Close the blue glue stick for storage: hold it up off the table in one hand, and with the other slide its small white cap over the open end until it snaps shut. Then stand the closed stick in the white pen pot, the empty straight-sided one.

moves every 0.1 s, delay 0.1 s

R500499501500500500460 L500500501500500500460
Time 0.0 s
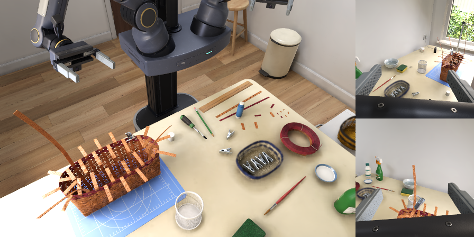C548 R442610390577507437440478424110e427541458 L574602464467511406406504533110e566534558

R503505502501500501460 L499505499501501499460
R508515505502500502460 L498514496503502498460
R514527508504500503460 L497525493506503497460
R518536510506500503465 L496535490509505496466
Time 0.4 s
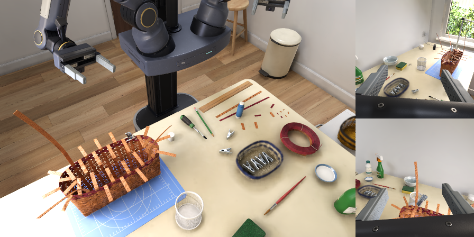C548 R444614392577510437440478423083e426541458 L574606463466515407407505535082e568534557

R521541514508499504500 L495541489510506495500
R523544520509498504500 L495546487511506494500
R524543525511498504500 L495547487512506493500
R524541528513499504500 L494546488512506494500
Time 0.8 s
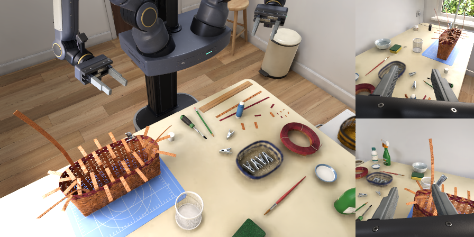C548 R453633398577521440442485420055e423545453 L572625457460532414410506544055e581537546

R526541525514499506500 L495546488512506494500
R527543517513499509500 L495546488512506494500
R529545510513500512500 L495548488512507493500
R530546505513500513500 L494548488512507493500
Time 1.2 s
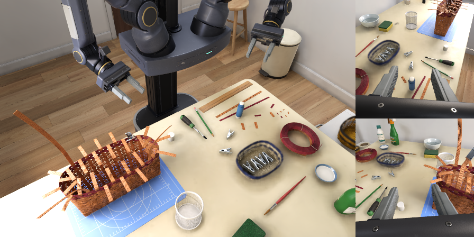C548 R465651407574540447444494417055e420549448 L569645451456550426416505554055e592544531

R529545503512500514500 L495546488511506494500
R529545503512500514500 L495546488512506494500
R526541503511501513500 L496541490511506494500
R524538504511501513500 L496537491509505494500
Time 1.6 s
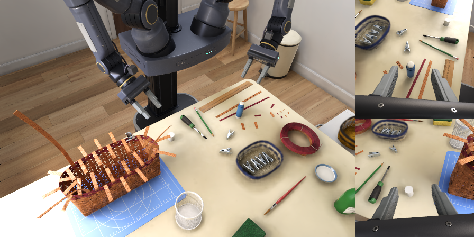C548 R478671408564563456444498417055e421557435 L567665445454566440422502563055e598554513

R520531504509500511500 L497530493507504496500
R514521503506500508500e519512479 L498520496505503497500
R507512502503501504500e511507488 L499511498503501498500
L499504500502500499500
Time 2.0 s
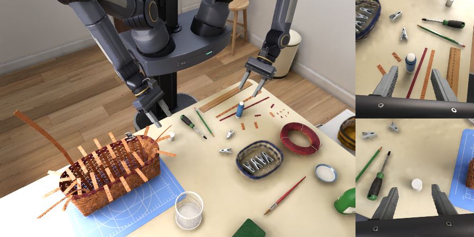C548 R486683409554576464445500417055e430564423 L566677442455574450426500567055e598561501

R500500500
R500499500500500500500
hold
hold
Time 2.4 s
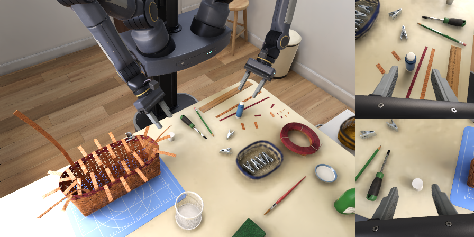C548 R486684409554576464444500417055e431565421 L566678442455575451426500567055e597561500

hold
L500499501
R499498501 L500499502
hold
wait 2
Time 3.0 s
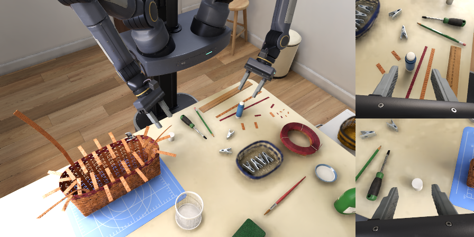C548 R486683409554576464444500417055e431564422 L566678443455575451426500567055e597561500

R503506498 L498507497
R507513495 L496516492
R510519492 L494524488499500500500
R511520491 L493526487
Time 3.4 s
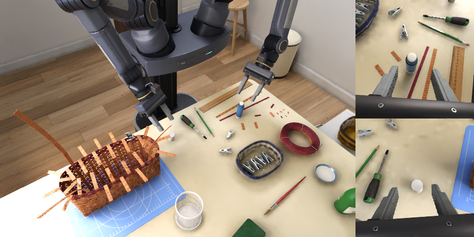C548 R488687407554576464444500417055e432568419 L565682440455574451426500567055e599565498

R509518493 L493524488
R507515495 L494520490
R504513497 L494515493
R504512498500500501500 L494513495
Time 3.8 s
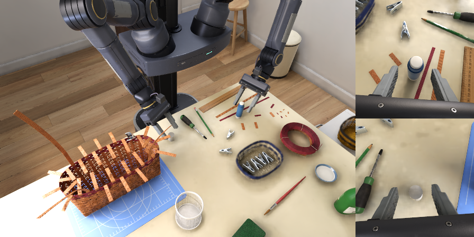C548 R491695404554576464444500417055e437576412 L562692435455574450426500567055e603576492

R503511499 L495511495
R502509499500500500460 L496508496500500500460
R501505500500500500460 L497505498500501500460
R500501500500500500460 L498502499500500500460
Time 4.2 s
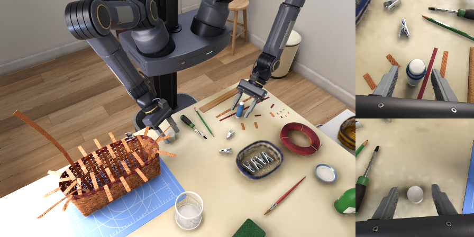C548 R492700403553577464444500417055e439581409 L560697432455574450426500567055e604581489

R500500501
R500500501500500500460e497503500 L500500501500500500460
R500499501499500500461 L500499501500500500463
hold
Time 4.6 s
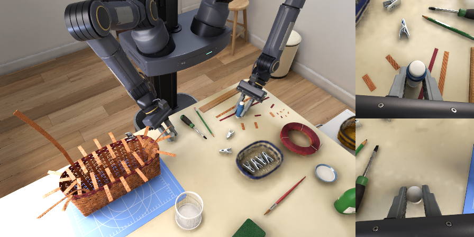C548 R493700403553577464444500417024e439582409 L560697432455574450426500567024e604582488

hold
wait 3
R500489501 L500488501
R501477500 L499476499
R505464499 L495467491
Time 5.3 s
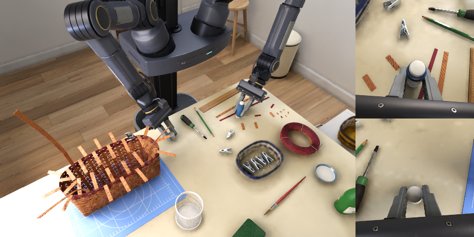C548 R493699403553577464444500417024e438580409 L560696432455574450426500567024e603580489

R510458498500498500500 L491465481499501500500
R518454495500497500500 L485469467
R525454492500496500500e502461530 L481477457500502500500
R528456491500495500500e500469529 L480482453
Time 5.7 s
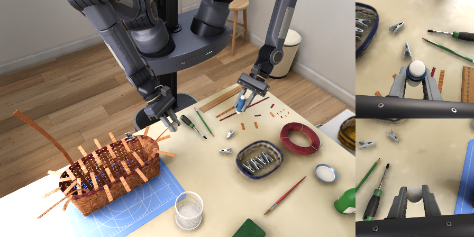C548 R497681402554577465446499416024e440562420 L556682424455574450426501568024e593569487

R528457491500495500500 L480482453500501500500
R529456491500495499500 L480482454
R530455491500495499500 L480481453499501500500
R529457491500495500500 L481483457
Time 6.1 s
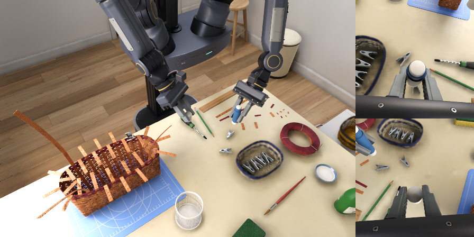C548 R509663398556577469452500412024e439550432 L547674403453574452428500570024e575567476

R529459491500495500500 L484485461500501500500
R530465491500495500500 L487488470
R529475491500496499500 L492492481
R529489491 L497496491499500500500
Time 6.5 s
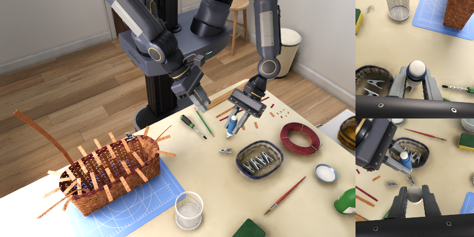C548 R522646393558577473458500409024e436548436 L540668386453575453430500571024e562570470

R527502491500499500500 L499498498
R521508493
R516508495
R508504498
